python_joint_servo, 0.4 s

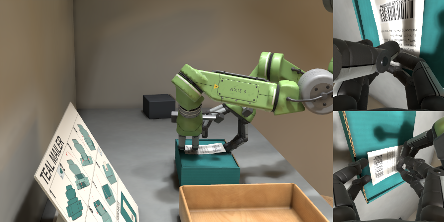R joints -30 -27 49 93 14 -102 60, 498 -49 103, 58 -2 -82, 82 -3 58, 64, tips 19 -44 143, 18 36 146, -18 35 146, -18 -45 144. L joints -14 20 36 41 72 -115 -45, 569 -68 80, -9 -55 -83, 15 81 -56, 0, tips 19 0 143, 18 -8 147, -18 -9 148, -18 -1 142. Torso joints 717. Base. Camera 767 1185 517, -10 -96 -26, -99 10 2
right.servo_j([-0.515, -0.466, 0.855, 1.622, 0.242, -1.779, 1.052])
right.gripper.move(0.064)
right.move_thumb(0.019, -0.044, 0.143)
right.move_index(0.018, 0.036, 0.146)
right.move_middle(-0.018, 0.035, 0.146)
right.move_ring(-0.018, -0.045, 0.144)
left.servo_j([-0.243, 0.357, 0.636, 0.713, 1.258, -2.006, -0.784])
left.gripper.move(0.000)
left.move_thumb(0.019, 0.000, 0.143)
left.move_index(0.018, -0.008, 0.147)
left.move_middle(-0.018, -0.009, 0.148)
left.move_ring(-0.018, -0.001, 0.142)
torso.move(0.717)
base.move(0.000, 0.000, 0.000)

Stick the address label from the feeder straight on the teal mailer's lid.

right.servo_j([-0.528, -0.489, 0.871, 1.640, 0.248, -1.805, 1.074])
right.gripper.move(0.067)
right.move_thumb(0.019, -0.043, 0.146)
right.move_index(0.018, 0.039, 0.146)
right.move_middle(-0.018, 0.039, 0.146)
right.move_ring(-0.018, -0.039, 0.146)
left.servo_j([-0.242, 0.372, 0.612, 0.696, 1.253, -1.993, -0.800])
left.move_thumb(0.019, -0.020, 0.130)
left.move_index(0.018, 0.033, 0.119)
left.move_middle(-0.018, 0.033, 0.118)
left.move_ring(-0.018, -0.029, 0.123)
base.move(0.000, 0.000, 0.001)
